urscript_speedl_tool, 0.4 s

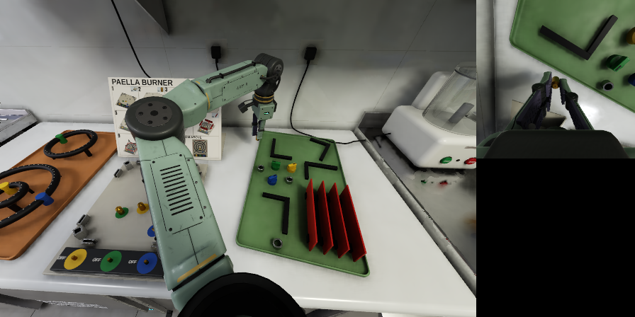R 82 403 580, -2 100 9, 25 10 -96, 14. Base. Head 3 43. Camera 488, 0 68 73, 100 0 0

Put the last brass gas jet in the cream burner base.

speedl(in_tool([-0.216, 0.157, -0.014, 0.00, 0.00, 0.00]), a=5)
rq_move(255)
set_base([0.000, 0.000, 0.000])
set_head([0.00, 0.00])
